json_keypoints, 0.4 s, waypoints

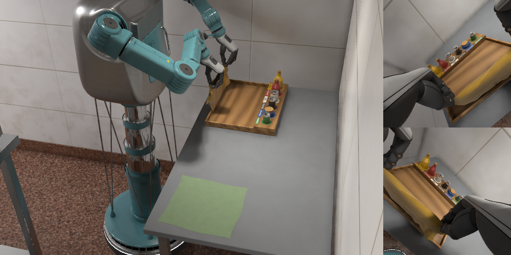R 326 100 158, -16 0 -99, 99 1 -16, 0, tips 13 40 123, 22 50 125, 4 52 124. L 338 305 158, -15 0 -99, -99 -1 15, 0, tips 13 -39 125, 21 -50 125, 4 -48 125. Base. Camera 773 -1600 1147, -25 78 -57, 96 28 -3
{"right": {"points": [345.0, 100.6, 276.6, 316.0, 100.0, 159.7, 335.8, 100.1, 156.6], "thumb": [13.4, 40.3, 123.4], "index": [21.9, 49.6, 125.4], "middle": [3.8, 51.7, 124.0]}, "left": {"points": [356.3, 304.3, 276.3, 328.0, 304.5, 159.2, 347.8, 304.8, 156.2], "thumb": [13.0, -38.9, 125.1], "index": [20.9, -49.9, 125.5], "middle": [3.6, -48.2, 125.4]}, "base": [0.0, 0.0, 0.000]}

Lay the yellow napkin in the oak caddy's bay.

{"right": {"points": [324.1, 100.7, 239.4, 283.6, 100.0, 126.0, 302.9, 100.1, 120.9], "thumb": [18.3, 64.0, 112.5], "index": [18.6, 30.0, 116.5], "middle": [4.5, 45.6, 120.8]}, "left": {"points": [331.3, 304.2, 243.1, 290.9, 304.2, 129.6, 310.2, 304.5, 124.5], "thumb": [18.3, -69.0, 111.7], "index": [19.0, -29.7, 115.4], "middle": [4.6, -39.5, 120.7]}}
